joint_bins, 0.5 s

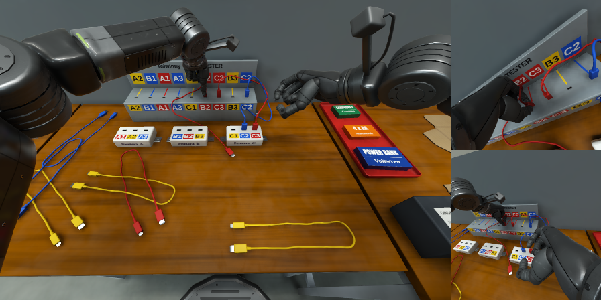R joints 134 60 -107 118 86 -39 85, 534 -118 189, 4 70 -71, 100 -5 0, 15, tips 17 26 106, 17 68 107, 6 43 74, -10 40 66, -21 39 60. L joints 122 11 -108 57 82 -64 56, 734 73 114, 1 -1 -100, -99 -11 -1, 0, tips 14 -38 124, 16 -56 126, 6 -45 63, -10 -43 56, -22 -42 51. Torso joints 136. Base. Head 0 36. Camera 200 -2 423, 65 0 -76, 0 -100 0

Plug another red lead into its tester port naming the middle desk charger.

128 128 128 128 128 128 128 40 128 128 128 128 128 128 128 128 128 128 128 128 128 128 128 127 129 129 128 127 128 128 2 128 128 128 128 128 128 128 128 128 128 128 128 128 128 128 128 128 128 128 128 128
